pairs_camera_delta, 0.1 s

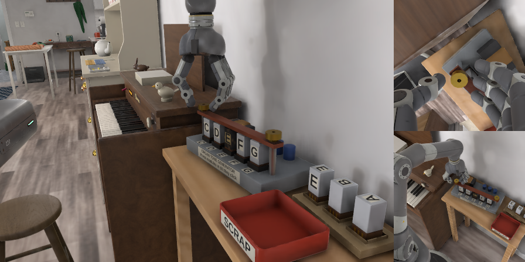R 18 -82 848, 4 95 31, 95 6 -30, 46, tips 0 -36 176, 30 33 178, 0 34 178, -30 33 178. Camera 1130, -4 -95 -32

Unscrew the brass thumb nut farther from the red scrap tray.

position x=+0 y=+0 z=+0 rotation rx=+1.1 ry=+25.4 rz=+8.5 grip=-1 thumb thumb_x=+0 thumb_y=+0 thumb_z=+0 index index_x=+0 index_y=+0 index_z=+0 middle middle_x=+0 middle_y=+0 middle_z=+0 ring ring_x=+0 ring_y=+0 ring_z=+0
